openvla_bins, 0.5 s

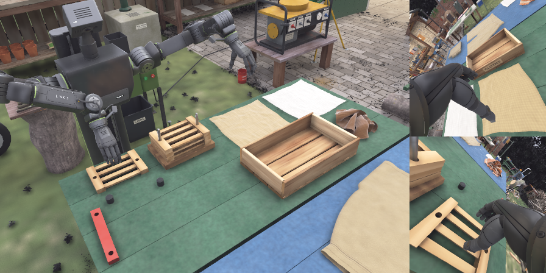R -335 69 1233, 6 79 61, 54 49 -69, 61, tips 13 2 104, 18 76 105, 3 76 105, -10 77 102, -23 77 91. L 145 -270 1351, 6 80 60, -75 -36 56, 81, tips 13 10 103, 18 -89 104, 3 -90 105, -11 -90 102, -24 -88 86. Base. Camera 858, -6 -80 -60

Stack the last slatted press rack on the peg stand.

128 136 134 128 128 128 195 128 128 128 128 128 128 128 128 128 128 128 128 128 128 128 128 128 128 128 128 128 255 128 128 128 128 128 128 128 128 128 128 128 128 128 128 128 128 128 128
